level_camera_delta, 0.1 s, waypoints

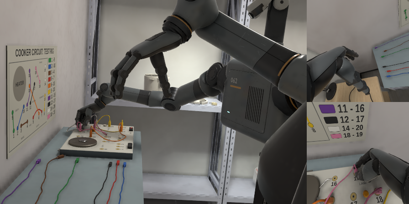R -329 411 1500, -13 83 -55, -91 12 39, 0, tips 12 39 122, 24 55 124, 6 45 63, -14 42 57. L -17 95 664, 0 100 0, 93 0 36, 96, tips 17 13 122, 29 -106 123, 6 -107 125, -18 -107 121. Base. Camera 468, 1 17 99, 100 -8 0

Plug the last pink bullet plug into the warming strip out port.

R499514499500500499500t508526490i498474486m500500500r500499500 L497501501500500500500 B500500500
